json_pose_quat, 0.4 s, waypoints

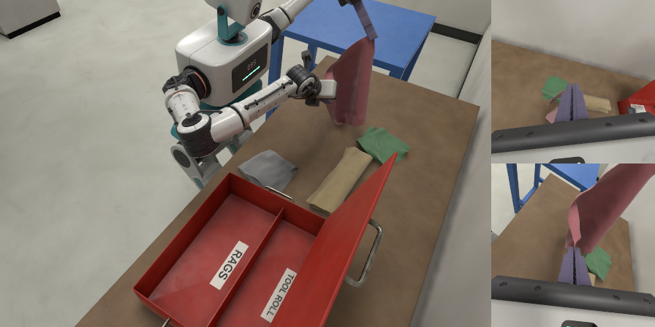R 415 53 212, 9 73 -68, 93 18 31, 2. L 456 200 382, 72 -19 -67, 17 -89 43, 2. Base. Camera 704 -803 904, -38 53 -76, 81 59 1
{"right": {"position": [0.415, 0.053, 0.212], "rotation": [0.195, -0.536, -0.742, -0.352], "gripper": 0.002}, "left": {"position": [0.456, 0.200, 0.382], "rotation": [0.172, 0.898, 0.165, 0.370], "gripper": 0.002}, "base": [0.000, 0.000, 0.000]}

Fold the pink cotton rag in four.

{"right": {"position": [0.425, 0.034, 0.239], "rotation": [0.096, -0.559, -0.747, -0.348], "gripper": 0.000}, "left": {"position": [0.460, 0.208, 0.368], "rotation": [0.197, 0.875, 0.277, 0.345], "gripper": 0.000}}
